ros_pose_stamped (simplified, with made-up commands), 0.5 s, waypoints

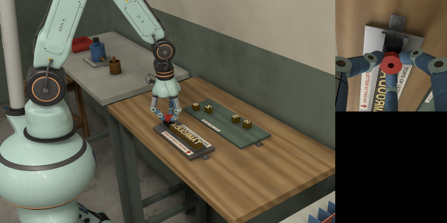R 327 -116 55, 0 0 -100, 95 -32 0, 23, tips 0 -20 146, 17 10 146, -16 10 145. Base. Camera -289 -1203 756, 43 76 -48, 85 -53 -8
pose: {position: {x: 0.3273, y: -0.1160, z: 0.0553}, orientation: {x: -0.811, y: -0.584, z: 0.000, w: 0.002}}
gripper: {position: 0.0231}
thumb: {thumb_x: 0.0000, thumb_y: -0.0196, thumb_z: 0.1458}
index: {index_x: 0.0168, index_y: 0.0104, index_z: 0.1458}
middle: {middle_x: -0.0164, middle_y: 0.0102, middle_z: 0.1454}
base: {forward: 0.0000, left: 0.0000, turn_left: 0.000}

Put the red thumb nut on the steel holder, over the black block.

pose: {position: {x: 0.3272, y: -0.1160, z: 0.0563}, orientation: {x: -0.994, y: -0.109, z: 0.004, w: 0.002}}
gripper: {position: 0.0225}
thumb: {thumb_x: 0.0000, thumb_y: 0.0125, thumb_z: 0.1253}
index: {index_x: -0.0195, index_y: -0.0118, index_z: 0.1144}
middle: {middle_x: 0.0194, middle_y: -0.0127, middle_z: 0.1141}
